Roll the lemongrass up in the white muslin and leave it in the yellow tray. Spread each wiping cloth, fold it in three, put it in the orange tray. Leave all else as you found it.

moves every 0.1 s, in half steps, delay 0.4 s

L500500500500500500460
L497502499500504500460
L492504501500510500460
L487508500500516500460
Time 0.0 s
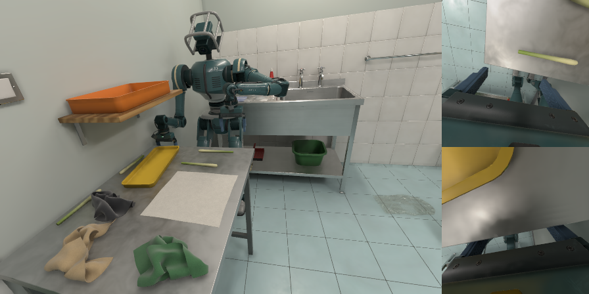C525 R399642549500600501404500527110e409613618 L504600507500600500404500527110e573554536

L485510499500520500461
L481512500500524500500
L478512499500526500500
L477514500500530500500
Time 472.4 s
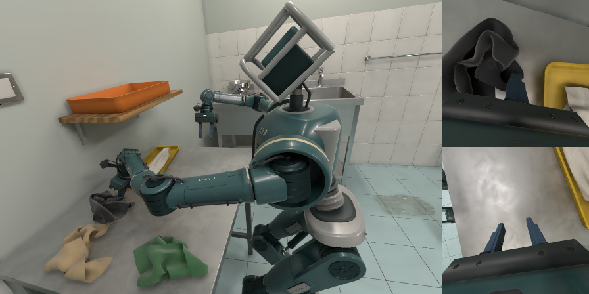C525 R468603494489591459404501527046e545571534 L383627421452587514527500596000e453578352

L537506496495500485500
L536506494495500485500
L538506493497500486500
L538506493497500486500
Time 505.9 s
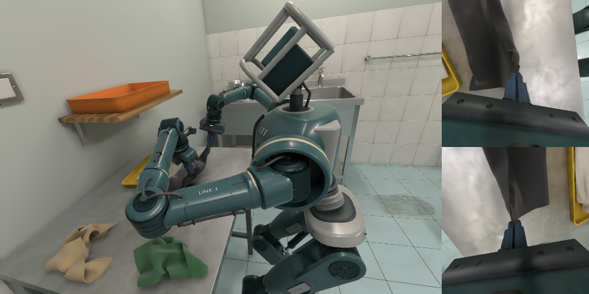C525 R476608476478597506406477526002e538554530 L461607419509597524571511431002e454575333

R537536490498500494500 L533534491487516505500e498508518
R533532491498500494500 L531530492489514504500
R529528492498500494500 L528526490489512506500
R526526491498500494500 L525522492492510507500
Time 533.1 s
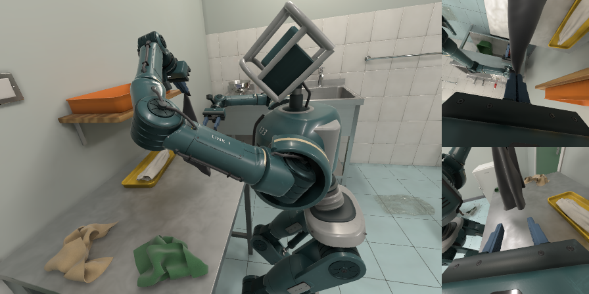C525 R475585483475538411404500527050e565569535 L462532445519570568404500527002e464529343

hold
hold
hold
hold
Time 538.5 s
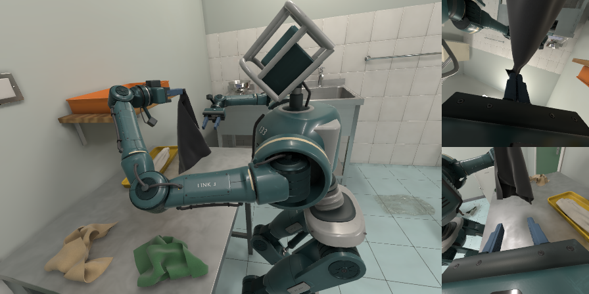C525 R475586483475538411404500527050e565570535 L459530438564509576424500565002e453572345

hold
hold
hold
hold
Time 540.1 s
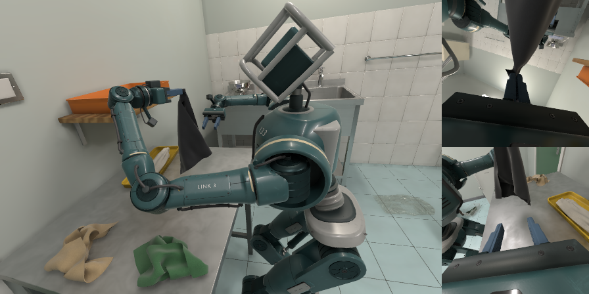C525 R475585483475538411404500527050e565569535 L459530438564509576424500565002e453571344

hold
hold
hold
hold
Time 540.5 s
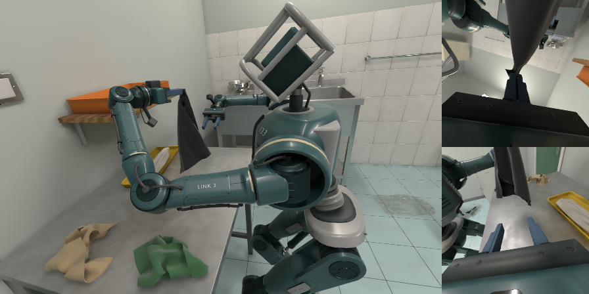C525 R475585483475538411404500527050e565569535 L459530438564509576424500565002e453571344

hold
hold
hold
hold
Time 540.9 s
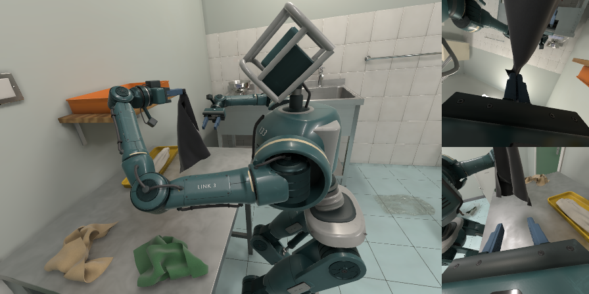C525 R475585483475538411404500527050e565569535 L459530438564509576424500565002e453571344

hold
hold
hold
hold
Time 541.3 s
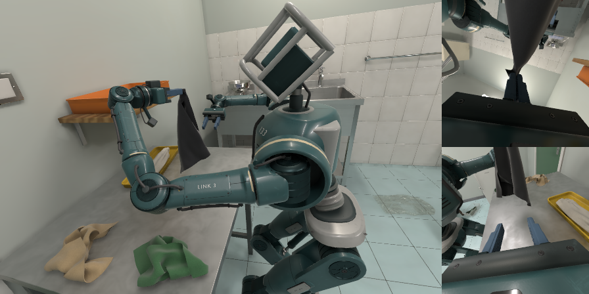C525 R475585483475538411404500527050e565569535 L459530438564509576424500565002e453571344

hold
hold
hold
R499500496498498501500 L499500504
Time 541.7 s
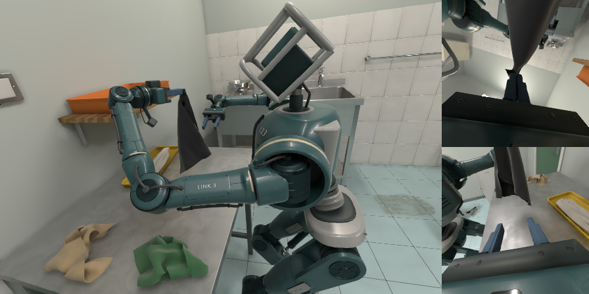C525 R475585483475538411404500527050e565569535 L459530438564509576424500565002e453571344

R500498494496496499500 L501498508
R499498492496494499500 L501496515
R501498489496494501500 L501496516
R499498485494494502500 L500496519
R499498484494492500500 L500494519
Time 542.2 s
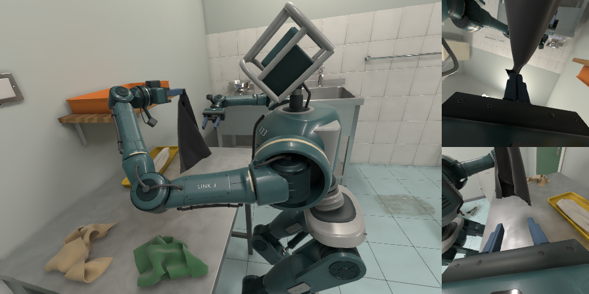C525 R475585482476536410403500526050e564570535 L459530439564509576424500565002e453571345

R499498484494492500500 L501494521
R499498485494492502500 L501494523
R499498485492492503500 L501494523
R499498484492490501500 L501494521500502500500
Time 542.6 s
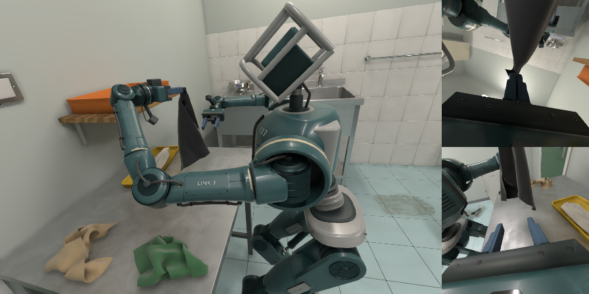C525 R475585479480533408402501521050e561570535 L459529443565509576424500565002e453570349

R499498484494490500500 L499494522
R499498485494492500500 L501494521
R499496485494492500500 L501496521
R499496485494492502500 L501496521
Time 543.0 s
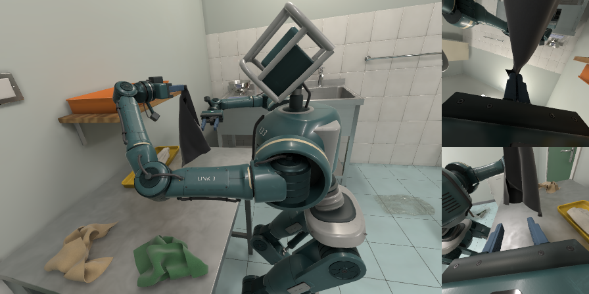C525 R475584476486528405401501514050e558571535 L459528448565509576424500565002e453568353

R499498484492492503500 L501494521
R499498485492492501500 L501494521
R498498488494492500500 L500496519
R498498488496494501500 L499496517
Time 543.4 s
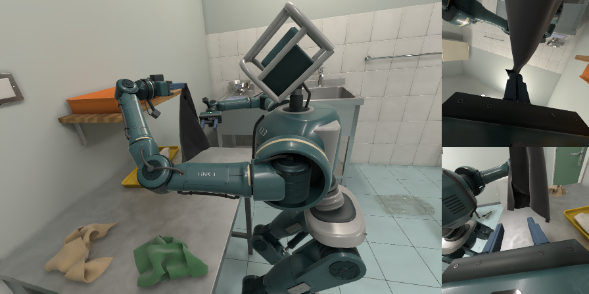C525 R475584473492523403400501508050e554572535 L459527452565509575424500565002e453566358

R499498492496494501500 L500496513
R500498494 L501496510
hold
R501500497
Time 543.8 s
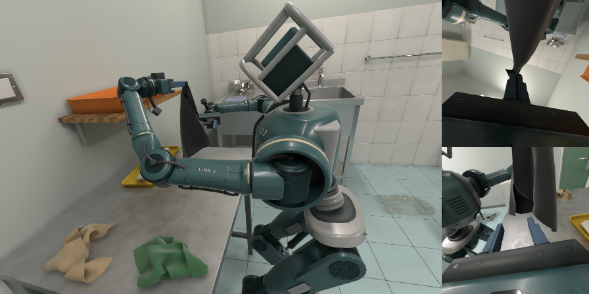C525 R474583470497519402400500503050e551575535 L459526456565509575424500565002e454564362

hold
R500500500
hold
hold
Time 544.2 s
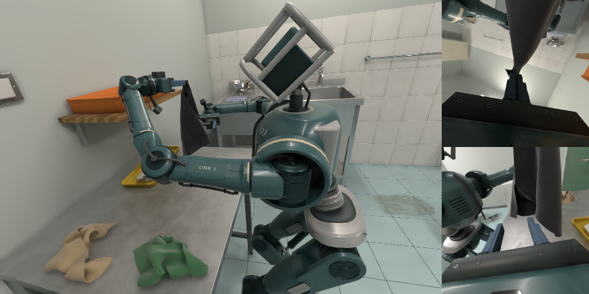C525 R475583469499517402400500501050e550576534 L459525458565509575424500565002e454563363

hold
hold
hold
hold
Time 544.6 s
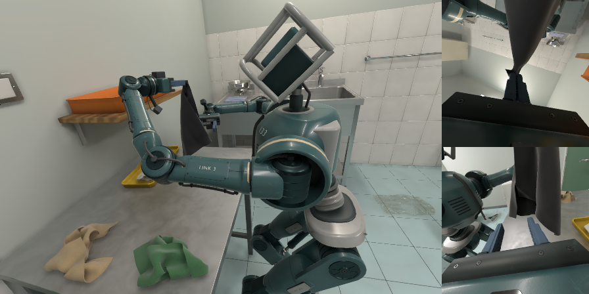C525 R475583469499517402400500501050e550576534 L459525458565509575424500565002e454563363

hold
hold
hold
hold
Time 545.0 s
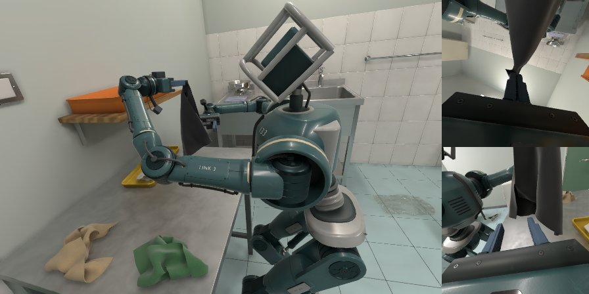C525 R475583469499517402400500501050e550576534 L459525458565509575424500565002e454563363

hold
hold
hold
hold
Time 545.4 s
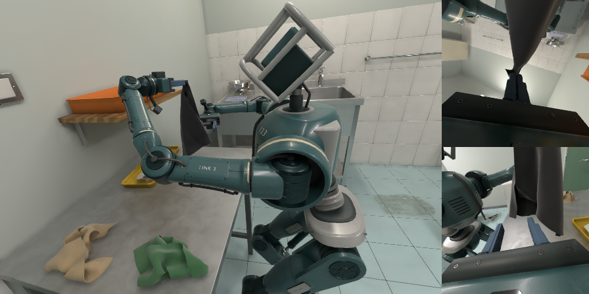C525 R475583469499517402400500501050e550576534 L459525458565509575424500565002e454563363

hold
hold
hold
hold
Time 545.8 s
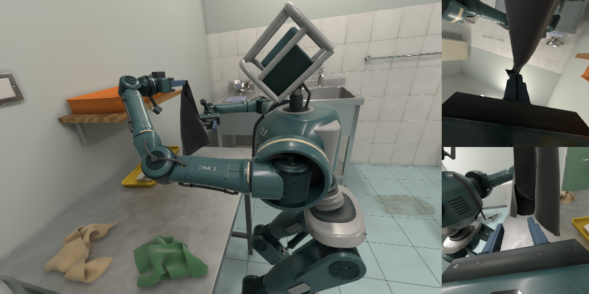C525 R475583469499517402400500501050e550576534 L459525458565509575424500565002e454563363

hold
hold
hold
hold
R501502491
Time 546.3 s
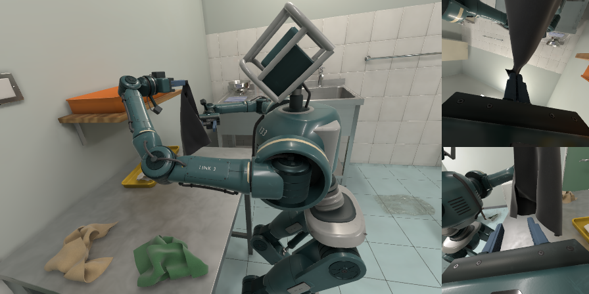C525 R475583469499517402400500501050e550576534 L459525458565509575424500565002e454563363

R504502480e499516498
R504502469e497522497
R504504463e495516498
R505504458e495516498
R505506458e492518496 L500500500
R503506459e490520495
R501506460e487524494
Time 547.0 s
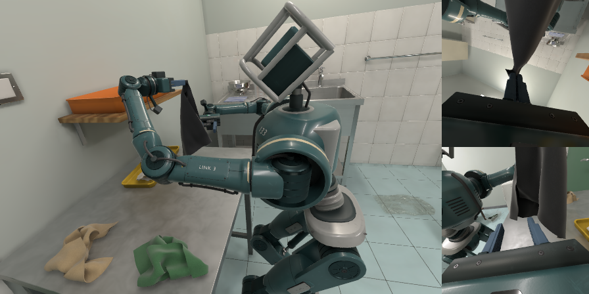C525 R475583464499517402400500501050e549579534 L459525458565509575424500565002e454563363

R499508460e485526493
R498508463e482524491
R500504468e487522492
R501502478e489516493
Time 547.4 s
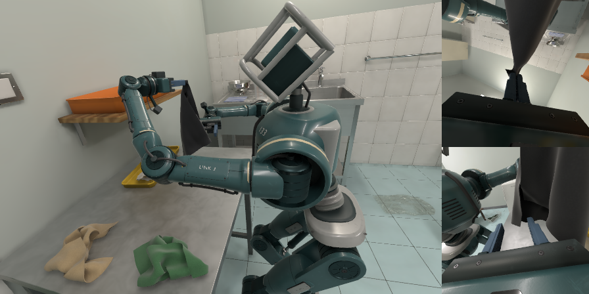C525 R476585455499517402400500501050e547584533 L459525458565509575424500565002e454563363

R501502489
R499502496
hold
hold
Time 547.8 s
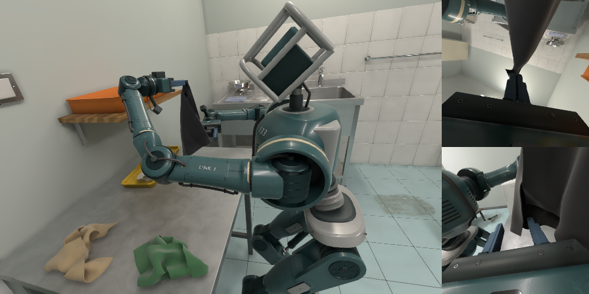C525 R476586448499517402400500501050e545589531 L459525458565509575424500565002e454563363

R500500500500500500492
hold
R500500500500500500492
R500500500500500500492
hold
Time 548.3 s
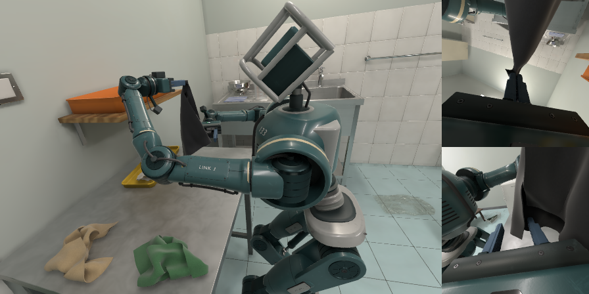C525 R476586447499517402400500501050e545589531 L459525458565509575424500565002e454563363

R501500502500500500492
hold
R500500500500500500492
hold
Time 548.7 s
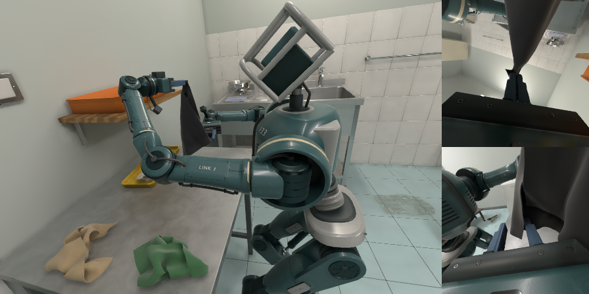C525 R476586447499517402400500501034e545589531 L459525458565509575424500565002e454563363

R500500500500500500492
R500500500
R500500500500500500496
hold
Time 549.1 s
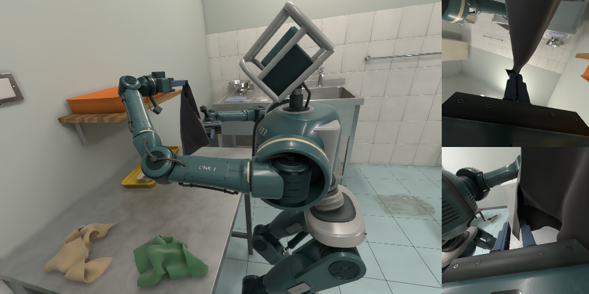C525 R476586447499517401400500501018e545589531 L459525458565509575424500565002e454563363

R500500500500500500497
hold
hold
hold
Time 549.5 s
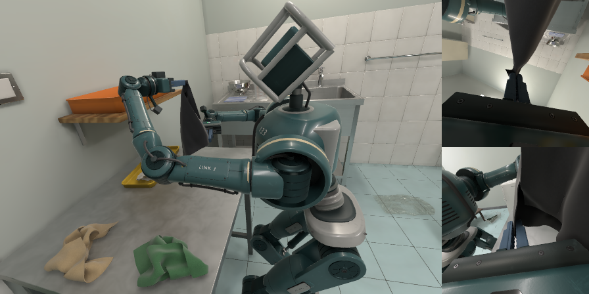C525 R476586447499517402400500501003e545589531 L459525458565509575424500565002e454563363

hold
hold
hold
hold
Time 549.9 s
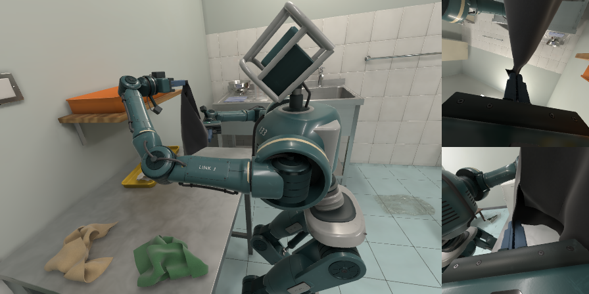C525 R476586447499517401400500501002e545589531 L459525458565509575424500565002e454563363

R499498504504500499500 L498502494499500503500
R497494510510502499500 L495504487496498506500
R494490513514504497500 L494506481492498507500
R494488515515504499500 L494508481490498508500
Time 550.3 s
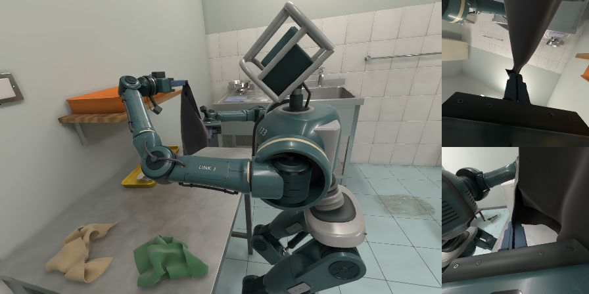C525 R476586447499517401400500501002e545589531 L459525458565509575424500565002e454563363

R493488517516504499500 L492508477488496508500
R494488519518504498500 L492510475487496511500
R493486522522504497500 L490510472485496511500
R491484524525504498500 L490510470483496512500
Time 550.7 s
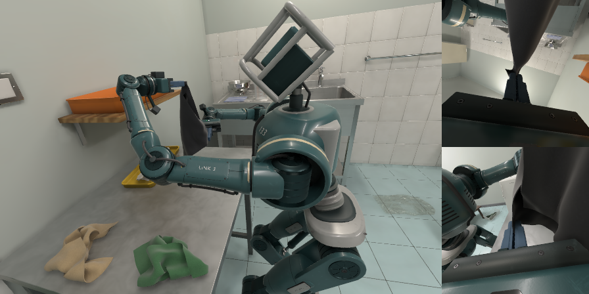C525 R475585449497525403400501503002e544586532 L458526455564514576423500564002e454562360

R491482524525506498500 L489512468484494514500
R492482526525506498500 L488512466484494514500
R493482528525506498500 L488512464484494514500
R490482527525506498500 L488512466481496513500
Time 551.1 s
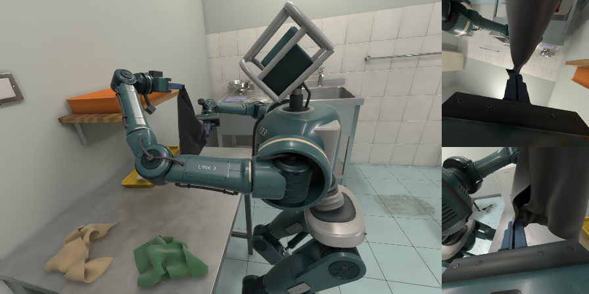C525 R473582454495539408400501506002e542581532 L456528449560527576421501562002e454558355

R492482526527506497500 L489514468481496513500e506474475
R492482526526506495500 L488514470483494512500
R491476524526506495500 L490516472483494512500
R491472522524506496500 L492520475481496513500
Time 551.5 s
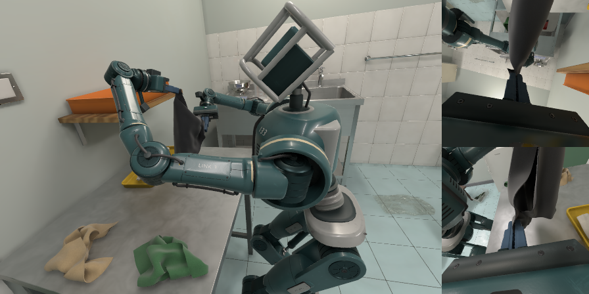C525 R471578459492555417401501510002e540576532 L454531442553542574419500558002e454554349

R492470520526504495500 L493522479481496513500
R492470520525506493500e470458487 L495522480482494510500
R492468520525506493500e474454486 L495524480480494511500
R492466520524506496500e473458484 L494522481480494511500
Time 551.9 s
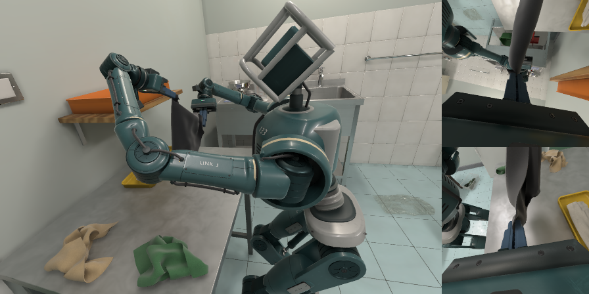C525 R469573465490571430401501515002e534569531 L452534436546556569416500555002e455549345

R492466520524506496500 L494522483480494511500
R492466520525506493500 L494524483482494510500
R492468520525506493500 L495522480482494510500
R492468520523506494500e483454481 L494522481482494510500
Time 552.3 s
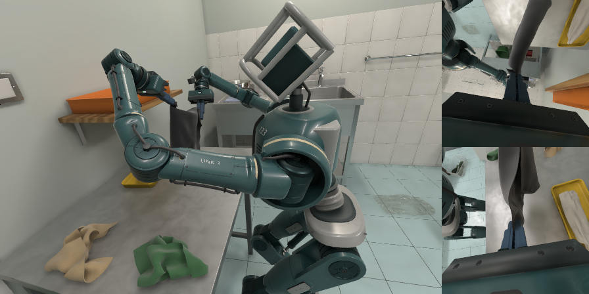C525 R467567469491583445402502519002e529561528 L450539431538569562414501552002e456547343

R494472519522504497500e492448482 L496520482482496510500
R493474517520504497500e496450482 L495518485486496509500
R494478515518504496500e496458482 L495514487487496506500
R496480512514504497500e497466484 L496512489487496506500
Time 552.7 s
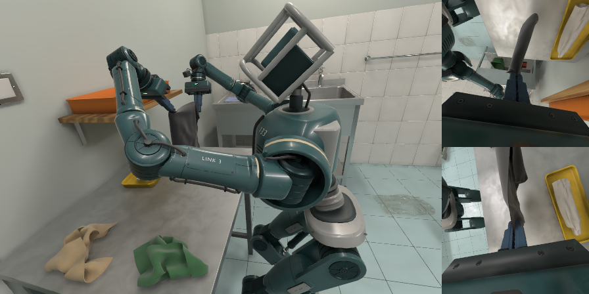C525 R466559474492592461403502523002e523552523 L449544427529579554412501547002e457544341

R496484512512504498500e500474487 L499510490489498506500
R498486511510502499500e501476489 L499508490493498504500
L497506491494500502500
hold
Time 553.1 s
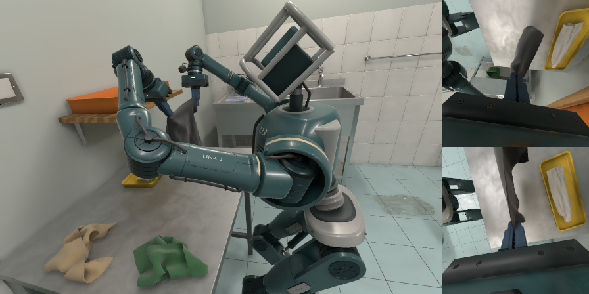C525 R464554477494597475403501526002e523543520 L448548424523586546411500545002e458542341

hold
hold
hold
hold
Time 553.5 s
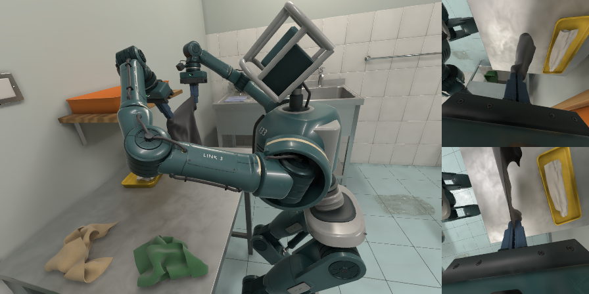C525 R464552478494598480404500527002e522539518 L449549424521588544410500544002e458542341

hold
hold
hold
hold
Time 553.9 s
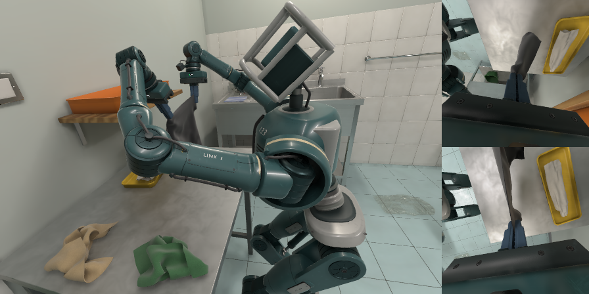C525 R464552478494598480404500527002e522539518 L449549424521588543410500544002e458542341

hold
hold
hold
hold
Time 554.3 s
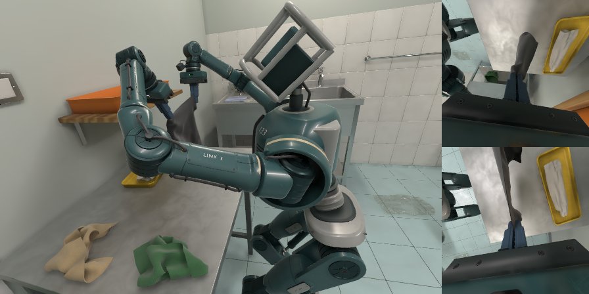C525 R464552478494598480404500527002e522539518 L449549424521588543410500544002e458542341

hold
hold
hold
hold
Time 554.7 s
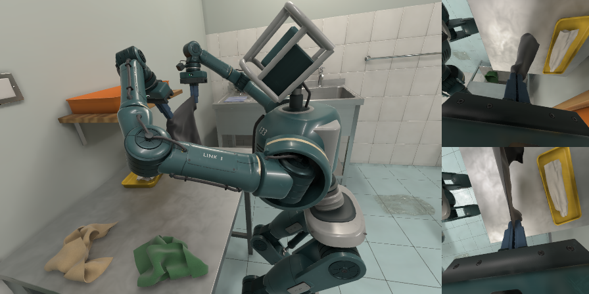C525 R464552478494598480404500527002e522539518 L449549424521588543410500544002e458542341

hold
hold
hold
hold
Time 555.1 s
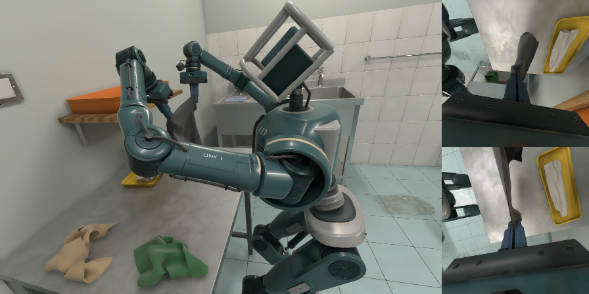C525 R464552478494598480404500527002e522539518 L449549424521588543410500544002e458542341

hold
hold
hold
hold
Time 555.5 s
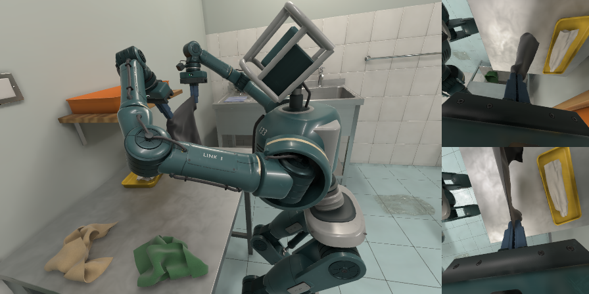C525 R464552478494598480404500527002e522539518 L449549424521588543410500544002e458542341

L497500499496498501500
L499502504494498502500
L501502508
L501500508
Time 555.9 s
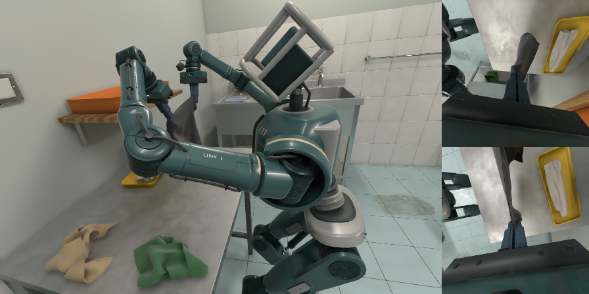C525 R464552478494598480404500527002e522539518 L449549424521588543410500544002e458542341

L502500506
L501500502498500501500
hold
hold
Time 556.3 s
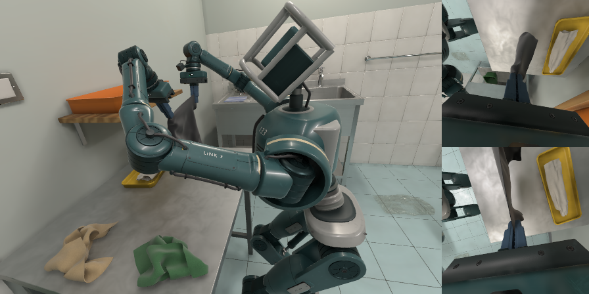C525 R464552478494598480404500527002e523540518 L449549426520589542410500543002e458541343

hold
hold
Re501496502 Le499496496
L499502498
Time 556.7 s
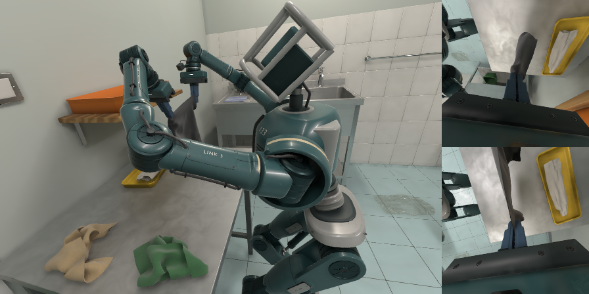C525 R464552478494598480404500527002e523540518 L449549426520589541410500543002e458541343

Re504492505 Le497492492
Re505490509 Le497488491
R501500502e506486511 Le495486491
Re506486511 Le495488491
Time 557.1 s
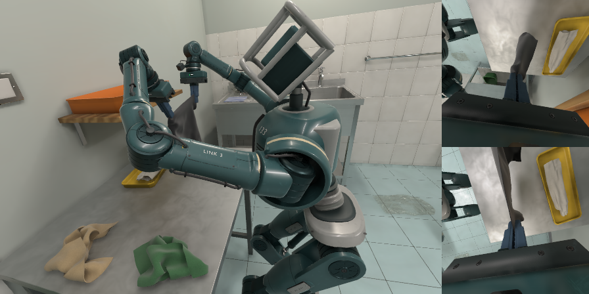C525 R464552478494598480404500527002e523539519 L449549426520589541410500543002e458541343

Re506484511 Le494486489
Re506482511 Le494484489
R500502500e506480511 Le494482489
Re508480510 Le494482489
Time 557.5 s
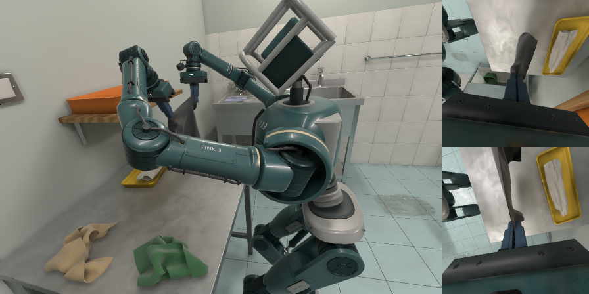C525 R464552478494598480404500527002e524536520 L449549426520589541410500543002e457538341

Re508480510 Le494482489
R499500503e506480511 L500502500e494482489
Re508476510 Le496480489
Re507476508 Le497480491
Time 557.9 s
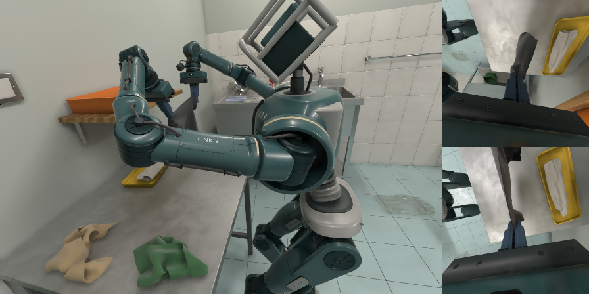C525 R464552478494598480404500527002e525532523 L449549426520589541410500543002e456534339

Re507478508 Le497482491
Re505478509 Le497480491
R500500500e507476508 Le497478491
R500500500500502500500e506474506 Le497478492
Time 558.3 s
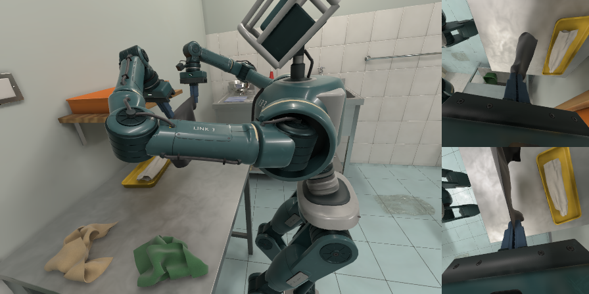C525 R464552478494598480404500527002e527527525 L449549426520589541410500543002e455530336

Re506476506 Le497480492
Re506476506 Le497478492
Re506474506 Le499476492
Re506474504 Le498476494
